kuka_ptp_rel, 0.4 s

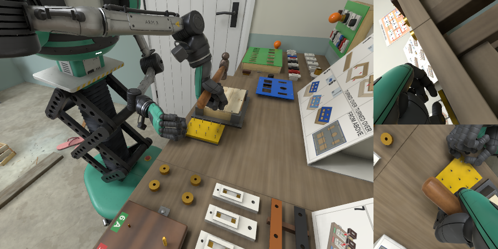R joints 102 32 -101 100 68 -70 -112, 592 -71 921, 88 8 -47, -46 -5 -88, 0, tips 16 65 103, 21 42 63, 6 40 64, -9 35 62, -18 29 64. L joints 26 9 -71 98 -60 -55 -5, 480 -99 829, 93 34 -13, -34 94 0, 2, tips 17 -34 107, 19 -59 108, 6 -43 74, -10 -40 66, -21 -39 59. Torso joints 230. Base. Camera 645 -493 1185, -31 72 -62, 92 38 -2

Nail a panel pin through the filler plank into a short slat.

R: PTP_REL {A1 0.05, A2 0.04, A3 0.02, A4 0.09, A5 0.00, A6 -0.04, A7 0.04}
L: PTP_REL {A1 1.24, A2 0.32, A3 -0.40, A4 -0.56, A5 0.79, A6 -0.05, A7 0.72}
